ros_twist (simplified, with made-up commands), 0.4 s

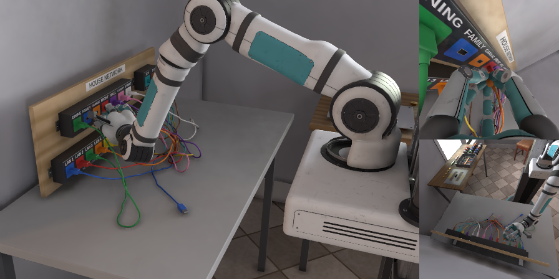R 767 -242 182, 71 -71 0, -71 -71 2, 13, tips 0 -15 144, 11 -4 146, 12 8 143, -11 8 143, -10 -4 145. Base. Camera 72 907 707, 29 -86 -41, -94 -33 3

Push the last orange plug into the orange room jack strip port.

twist: {linear: {x: 0.028, y: 0.001, z: 0.000}, angular: {x: 0.00, y: 0.00, z: 0.02}}
gripper: {position: 0.025}
thumb: {thumb_x: 0.000, thumb_y: 0.000, thumb_z: 0.000}
index: {index_x: 0.000, index_y: -0.003, index_z: -0.003}
middle: {middle_x: 0.000, middle_y: 0.000, middle_z: 0.000}
ring: {ring_x: 0.000, ring_y: 0.000, ring_z: 0.000}
little: {little_x: 0.000, little_y: -0.003, little_z: -0.002}
cmd_vel: {linear: {x: 0.000, y: 0.000}, angular: {z: 0.000}}
